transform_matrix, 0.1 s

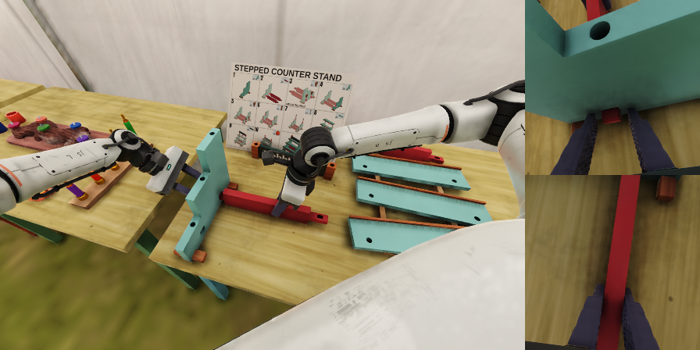R 407 -191 34, 15 20 -97, 78 -62 0, 22. L 545 -14 34, -18 -58 -79, -76 60 -26, 42. Base. Head -23 48. Camera 143 -30 525, 61 -26 -74, -39 -92 0
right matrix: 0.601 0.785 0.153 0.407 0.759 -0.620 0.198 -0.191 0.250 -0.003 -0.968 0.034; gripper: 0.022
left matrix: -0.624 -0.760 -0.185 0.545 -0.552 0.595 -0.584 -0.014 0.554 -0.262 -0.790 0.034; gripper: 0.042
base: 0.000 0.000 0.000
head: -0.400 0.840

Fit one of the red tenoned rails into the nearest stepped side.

right matrix: 0.596 0.788 0.155 0.418 0.761 -0.616 0.203 -0.175 0.256 -0.003 -0.967 0.034; gripper: 0.000
left matrix: -0.619 -0.760 -0.198 0.539 -0.541 0.596 -0.593 -0.021 0.569 -0.260 -0.780 0.035
